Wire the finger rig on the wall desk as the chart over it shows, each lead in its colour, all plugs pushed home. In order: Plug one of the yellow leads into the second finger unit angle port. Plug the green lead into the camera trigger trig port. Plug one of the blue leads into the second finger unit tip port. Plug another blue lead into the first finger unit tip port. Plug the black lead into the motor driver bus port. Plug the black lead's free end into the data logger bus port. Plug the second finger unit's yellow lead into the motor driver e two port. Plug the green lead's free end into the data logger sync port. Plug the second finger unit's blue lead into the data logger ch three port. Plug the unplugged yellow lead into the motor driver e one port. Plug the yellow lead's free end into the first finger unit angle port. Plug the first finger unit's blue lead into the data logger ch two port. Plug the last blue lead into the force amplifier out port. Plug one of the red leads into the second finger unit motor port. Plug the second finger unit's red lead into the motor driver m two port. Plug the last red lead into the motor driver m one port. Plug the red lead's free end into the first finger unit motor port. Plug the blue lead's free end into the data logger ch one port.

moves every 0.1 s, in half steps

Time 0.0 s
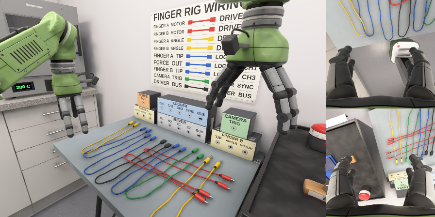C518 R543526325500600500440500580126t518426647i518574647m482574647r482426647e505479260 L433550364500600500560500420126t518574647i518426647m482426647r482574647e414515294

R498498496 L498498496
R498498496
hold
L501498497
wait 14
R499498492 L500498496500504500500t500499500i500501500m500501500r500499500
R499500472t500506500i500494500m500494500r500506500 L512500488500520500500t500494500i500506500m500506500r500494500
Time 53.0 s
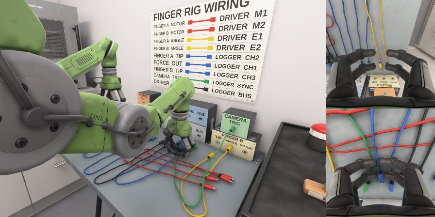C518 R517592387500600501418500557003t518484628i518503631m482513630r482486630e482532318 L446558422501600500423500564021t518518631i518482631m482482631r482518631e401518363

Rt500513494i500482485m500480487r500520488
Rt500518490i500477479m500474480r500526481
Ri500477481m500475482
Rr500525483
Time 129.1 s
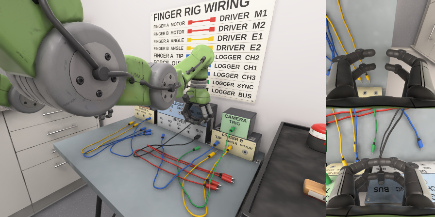C518 R535566400500600500424500565000t518493629i518503629m482513629r482487628e496515335 L427576435500600500424500565021t518518631i518481630m482482631r482518631e397530367

R512492511503500497500
R516494513i500476481
R519492516
R520492517
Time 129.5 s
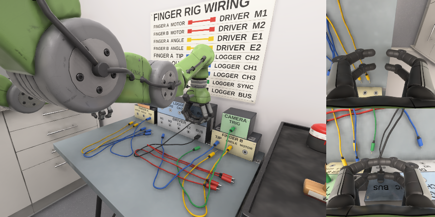C518 R536565401501600501424500565000t518493629i518503629m482513629r482487629e496514336 L427576435500600500424500565021t518518631i518481630m482482631r482518631e397530367

Rr500525483
hold
hold
R506492500
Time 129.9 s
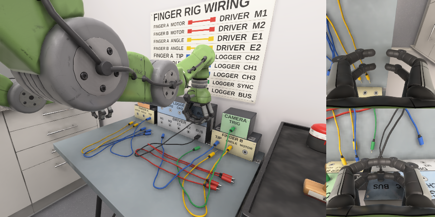C518 R537565402501600501424500565000t518493629i518503629m482513629r482487629e497514336 L427576435500600500424500565021t518518631i518481630m482482631r482518631e397530367

R500492494i500477481r500524484
R498492494t500510493i500485488m500481489r500518489
Rt500497499i500503497m500495497r500504497
Rt500488501i500516501m500506501r500494501
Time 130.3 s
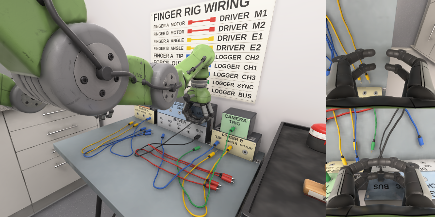C518 R536565401501600502424500565000t518491629i518504628m482514630r482486630e496515335 L427576436500600500424500565021t518518631i518481630m482482631r482518631e397530367

Rt500486502i500519502m500507501r500492501
Rt500487502i500517502m500507501r500492501
Rt500495501i500507501r500495501
Rt500500499m500501500r500499500
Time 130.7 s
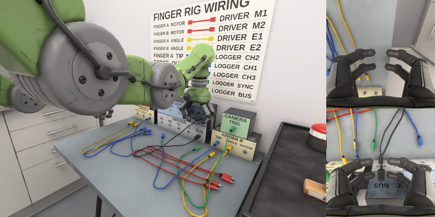C518 R536564401501600502424500565028t518477631i518522630m482521631r482479631e496514335 L427576436500600500424500565021t518518631i518481630m482482631r482518631e397530367

Rt500502500i500499500
Rr500501500
hold
hold
R496478493m500499500r500501500
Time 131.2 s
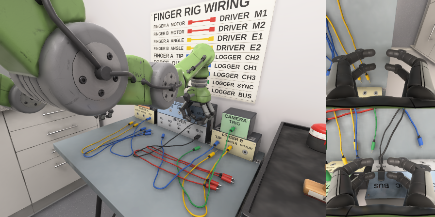C518 R536564401501600502424500565026t518479631i518521630m482521631r482479631e496515335 L427576436500600500424500565021t518518631i518481630m482482631r482518631e397530367

R493460482498500501500t500504498i500495498m500494498r500505498
R495460454497502503500t500502499i500498500m500498500r500502500
R500476423497506503500t500503499i500496499m500496499r500504499
R504492391498508501500t500506497i500491496m500491496r500509496
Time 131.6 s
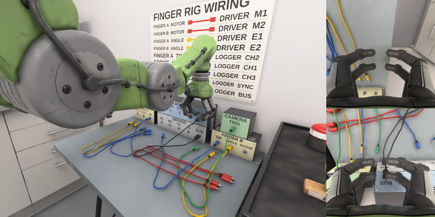C518 R536558393501600501425500566020t518482630i518518630m482518630r482482630e495515330 L427576436500600500424500565021t518518631i518481630m482482631r482518631e397530367

R507506376500508500500t500499500i500499500m500499500r500501500
R508538383498508501500t500499502i500502502m500503502r500497502
R507568407497508503500t500497502r500495503
R505588441t500499501
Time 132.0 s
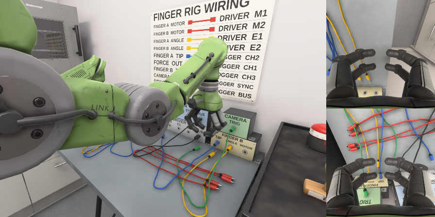C518 R537564371500600501429499570019t518482631i518517630m482517630r482483630e490524313 L427576435500600500424500565021t518518631i518481630m482482631r482518631e397530367

R502590472497502500500m500501500
R499578490
R499562496
R497534497
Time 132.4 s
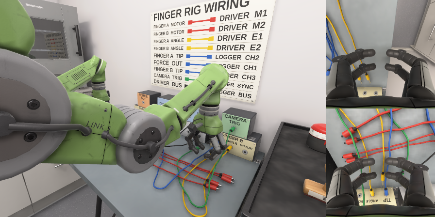C518 R538580368500600500430500571020t518482630i518518631m482518631r482483631e488533310 L427576436500600500424500565021t518518631i518481630m482482631r482518631e397530367

hold
hold
R500498497
R503500500
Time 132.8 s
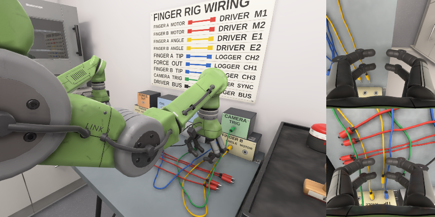C518 R537582367500600500430500571020t518482630i518518631m482518630r482482631e488533310 L427576436500600500424500565021t518518631i518481630m482482631r482518631e397530367

R514502507500498500500
R526504515
R538504523500496500500
R540506526501494502500
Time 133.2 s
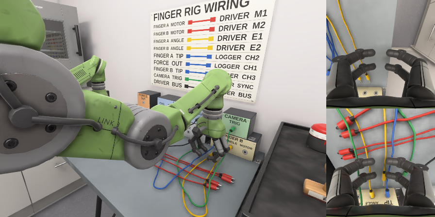C518 R542583370500600500428500570020t518482630i518518631m482518630r482483631e492532313 L427576436500600500424500565021t518518631i518481630m482482631r482518631e397530367

R534512521
R522518513502496499500
R505520509
R495520507
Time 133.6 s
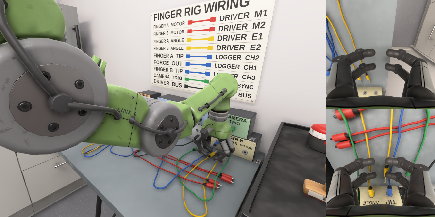C518 R547587374500600500426500568020t518482630i518518631m482518630r482482631e496530317 L427576436500600500424500565021t518518631i518481630m482482631r482518631e397530367

R491518505r500499500
R491518505
R493514504
R496514501m500502502
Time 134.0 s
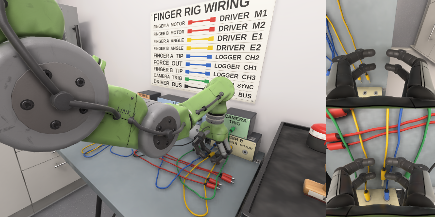C518 R546590376500600501426500568020t518482630i518518631m482516628r482481631e495530317 L427576436500600500424500565021t518518631i518481630m482482631r482518631e397530367

R497512497498502501500m500503503
R500512494498504501500m500503504r500501500
R503504492500506500500m500503503
R507504486500506500500
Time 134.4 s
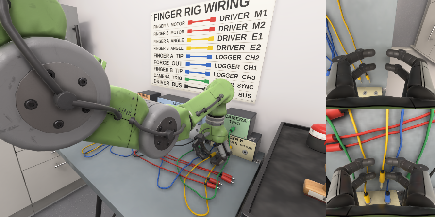C518 R546591376500600500428500569020t518482630i518518631m482518630r482482631e495531317 L427576436500600500424500565021t518518631i518481630m482482631r482518631e397530367

R510502481500506500500
R510504481498506501500
R507504486
hold
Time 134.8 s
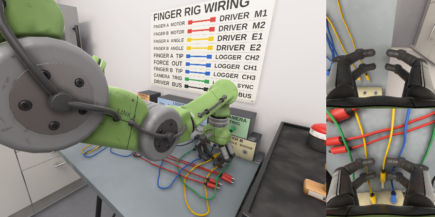C518 R548591373500600500430500572020t518482630i518518631m482520632r482483630e496531316 L427576436500600500424500565021t518518631i518481630m482482631r482518631e397530367

Rm500499500
R500502494
Rr500499501
Rm500498500
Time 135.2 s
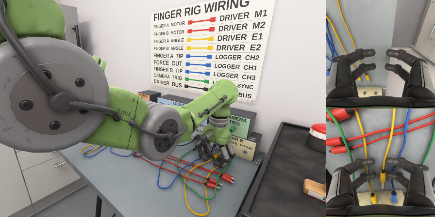C518 R548591373500600500430500572020t518482630i518518631m482520632r482483630e496531316 L427576436500600500424500565021t518518631i518481630m482482631r482518631e397530367

Rm500498499r500498501
hold
R499506496500502500500
R499508498t500501500i500499500m500498500r500500501
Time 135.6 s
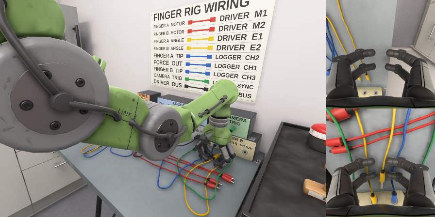C518 R549591373501600500431500572020t518482630i518518631m482518631r482483630e496531316 L427576436500600500424500565021t518518631i518481630m482482631r482518631e397530367

R497508497500502503500t500505500i500495500m500495500r500504500
R497508497500502503500r500505500
R499506496i500495500m500495500r500505500
R499506496t500503500i500495500m500495500r500504501
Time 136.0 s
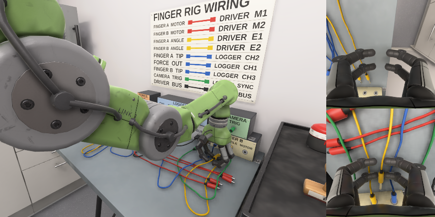C518 R548592374500600500431500573012t518486630i518513631m482515630r482487630e496531317 L427576436500600500424500565021t518518631i518481630m482482631r482518631e397530367

Rt500503500i500495500m500495500r500501501
Rt500503500i500495500m500501500r500499500
Rt500504500i500495500m500501500
Rt500504500i500494500
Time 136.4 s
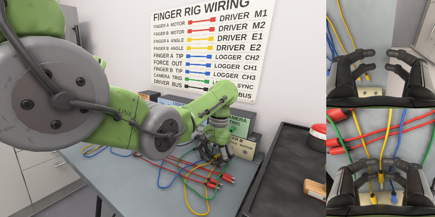C518 R548592374500600501431500573004t518489631i518508631m482514630r482487630e496531316 L427576436500600500424500565021t518518631i518481630m482482631r482518631e397530367

Rt500504500i500495500
Rt500504500i500495500
Rt500500499i500494499
Rt500504497i500492495m500494497r500506497
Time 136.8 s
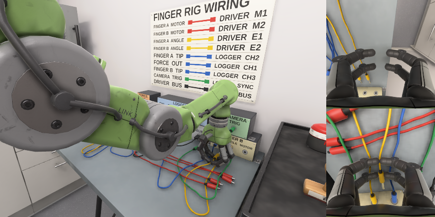C518 R548591374500600500431500573000t518491632i518506632m482515630r482487630e496531317 L427576436500600500424500565021t518518631i518481630m482482631r482518631e397530367

Rt500511491i500483487m500483490r500516490
Rt500518487i500476479m500475483r500524483
Rt500518486i500475478m500476483r500524483
Rt500517487i500475479
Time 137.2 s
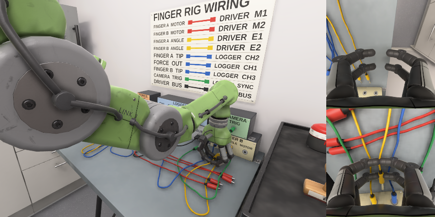C518 R548592374500600500431500573000t518492630i518504630m482512628r482490628e496531317 L427576436500600500424500565021t518518631i518481630m482482631r482518631e397530367

hold
hold
hold
hold
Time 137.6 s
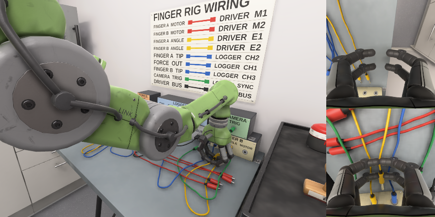C518 R548592374500600500431500573000t518492630i518504630m482512628r482490628e496531317 L427576436500600500424500565021t518518631i518481630m482482631r482518631e397530367

hold
hold
hold
hold
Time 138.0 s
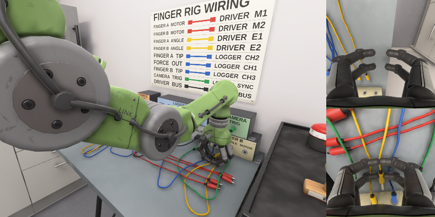C518 R548592374500600500431500573000t518492630i518504630m482512628r482490628e496531317 L427576436500600500424500565021t518518631i518481630m482482631r482518631e397530367

hold
hold
hold
hold
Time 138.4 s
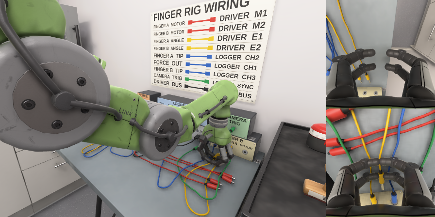C518 R548592374500600500431500573000t518492630i518504630m482512628r482490628e496531317 L427576436500600500424500565021t518518631i518481630m482482631r482518631e397530367

hold
R499484496m500476484
R499462496
R499442498
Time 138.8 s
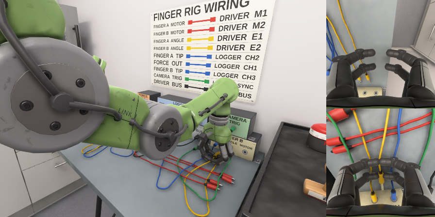C518 R548590373500600500431500573000t518492630i518504630m482512628r482489628e496530316 L427576436500600500424500565021t518518631i518481630m482482631r482518631e397530367

R493430501t501517487
R485410507
R476396512498498501500r500524483
R457400524498496501500t500518487i500474478
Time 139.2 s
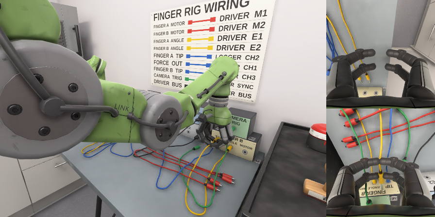C518 R546572375500600500431500573000t519492630i518504630m482511628r482489629e496525318 L427576436500600500424500565021t518518631i518481630m482482631r482518631e397530367

R436420533498494501500
R414460547498492501500
R398494556498492501500r500525483e460496524
R393520557498492501500t500518486m500476484e454508520
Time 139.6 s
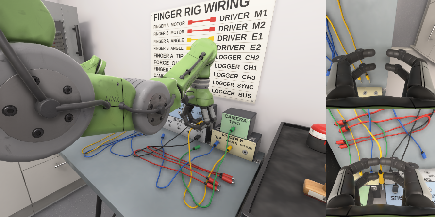C518 R530562384500600500428500569000t518492631i518504631m482511628r482489629e489522322 L427576436500600500424500565021t518518631i518481630m482482631r482518631e397530367

R401536553500492500500
R426570539500494500500
R455594528501496502500
R488594526m500476483r500525482
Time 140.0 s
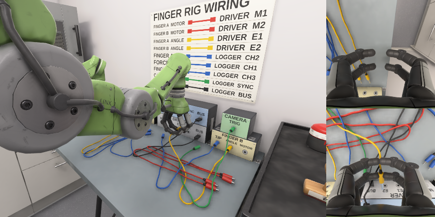C518 R514575393500600498425501566000t518492631i518504631m482511629r482490629e483528324 L427576436500600500424500565021t518518631i518481630m482482631r482518631e397530367

R510572533503498500500
R527544538
R530526535
R521510522
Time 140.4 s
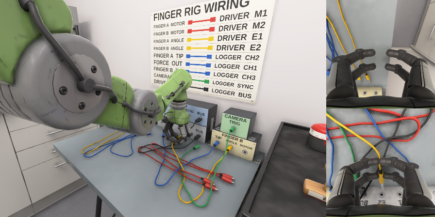C518 R517586399500600498424501565000t518492631i518504631m482511629r482490629e485527331 L427576436500600500424500565021t518518631i518481630m482482631r482518631e397530367

hold
hold
R502498496
hold
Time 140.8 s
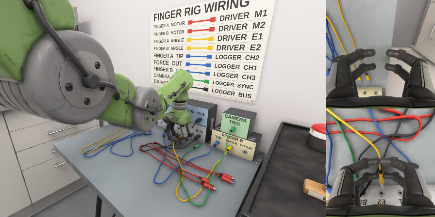C518 R518587401500600499424500565000t518492631i518504631m482511629r482490629e486526331 L427576436500600500424500565021t518518631i518481630m482482631r482518631e397530367

hold
R502500499
R503502497
hold
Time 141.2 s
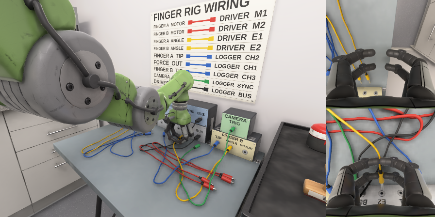C518 R519587401500600500424500565000t518492631i518504631m482511629r482490629e486526331 L427576436500600500424500565021t518518631i518481630m482482631r482518631e397530367

hold
R499498498
hold
hold
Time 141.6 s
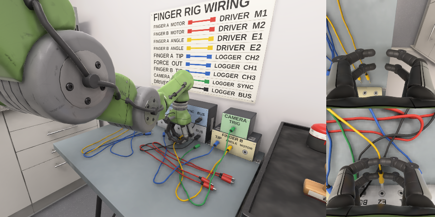C518 R519587401500600500424500565000t518492631i518504631m482511629r482490629e486526331 L427576436500600500424500565021t518518631i518481630m482482631r482518631e397530367

hold
R503496500
R507494502
R508492503
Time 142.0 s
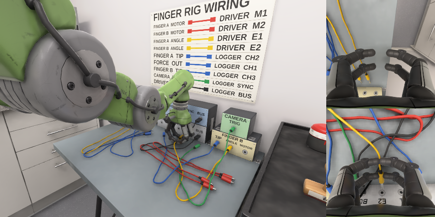C518 R519587402500600500424500565000t518492631i518504631m482511629r482490629e487526332 L427576436500600500424500565021t518518631i518481630m482482631r482518631e397530367

R508492506
R508494506
R508500506
R506500508
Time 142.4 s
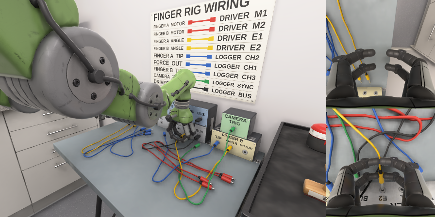C518 R521586403500600500424500565000t518492631i518504631m482511629r482490629e488524333 L427576436500600500424500565021t518518631i518481630m482482631r482518631e397530367

R508498509
R508496509
R508496509
R506498508
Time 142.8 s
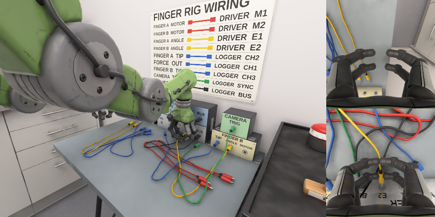C518 R522586405500600500424500565000t518492631i518504631m482511629r482490629e489522336 L427576436500600500424500565021t518518631i518481630m482482631r482518631e397530367

R508496509
R510494512
R512494514
R513496515
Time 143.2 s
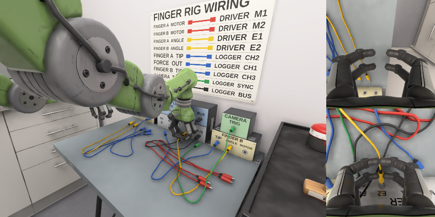C518 R524586407500600500425500566000t518492631i518504631m482511629r482490629e490520337 L427576436500600500424500565021t518518631i518481630m482482631r482518631e397530367

R510496512
R512492514
R514492517
R516490518
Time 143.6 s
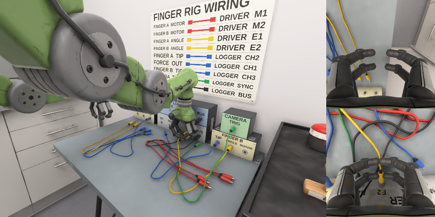C518 R524586408500600500425500566000t518492631i518504631m482511629r482489629e491519339 L427576435500600500424500565021t518518631i518481630m482482631r482518631e397530367

R518490518
R517490517m500476483
R516488515
hold
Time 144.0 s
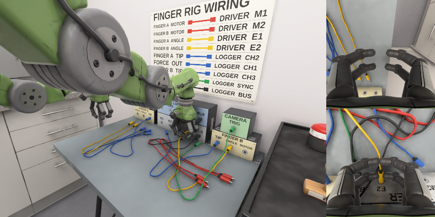C518 R525586410500600500425500567000t518492631i518504631m482511629r482489629e492517341 L427576436500600500424500565021t518518631i518481630m482482631r482518631e397530367

hold
hold
R505490503
R500490497t500518486
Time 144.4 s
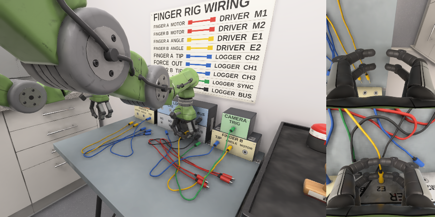C518 R525586409501600500425500566000t518492631i518504631m482511629r482489629e492517340 L427576436500600500424500565021t518518631i518481630m482482631r482518631e397530367

R499490496t500512490i500482485m500482488r500518488
Rt500500497i500499496m500495497r500504497
Rt500491500i500512500m500505501r500494501
Rt500489500i500515500m500507501r500492501
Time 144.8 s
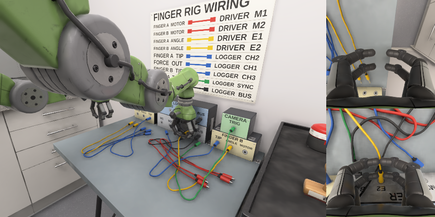C518 R525585409501600500425500566001t518490629i518507629m482512630r482488630e491518339 L427576436500600500424500565021t518518631i518481630m482482631r482518631e397530367

Rt500489501i500515501m500508501r500492501
Rt500496501i500507501m500505501r500493501
Ri500501500m500501500
Rt500502500
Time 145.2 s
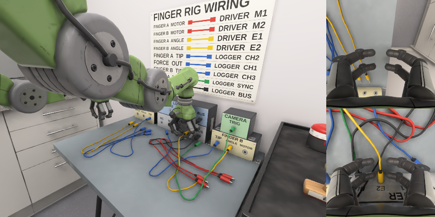C518 R525585409501600500425500566022t519481631i518519631m482519631r482480631e491518340 L427576436500600500424500565021t518518631i518481630m482482631r482518631e397530367

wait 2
Rr500499500
Rr500500501
R502494499
R494484500r500501500
R484472503r500501500
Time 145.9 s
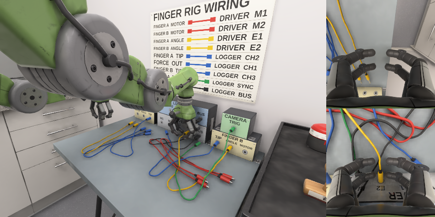C518 R525584409500600500425500566020t518482630i518518630m482518631r482481631e491518339 L427576436500600500424500565021t518518631i518481630m482482631r482518631e397530367

R475462505
R470458505
R476446499
R486432493498500501500
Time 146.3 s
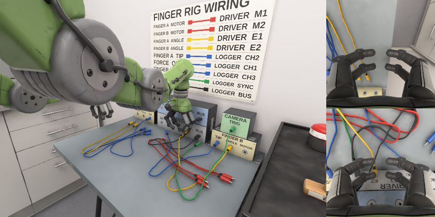C518 R520576410500600500424500565020t519482631i518518630m482518631r482482631e488518339 L427576436500600500424500565021t518518631i518481630m482482631r482518631e397530367

R499410483498504501500
R512400471498506501500
R536426443498512501500
R553470418498518501500
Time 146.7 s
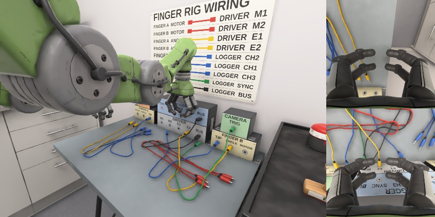C518 R522559405500600501427500569020t519482630i518518630m482518631r482482631e490514337 L427576436500600500424500565021t518518631i518481630m482482631r482518631e397530367

R559510405498522501500
R554536415498520501500
R538566439498514501500
R520588465497508500500e501538476
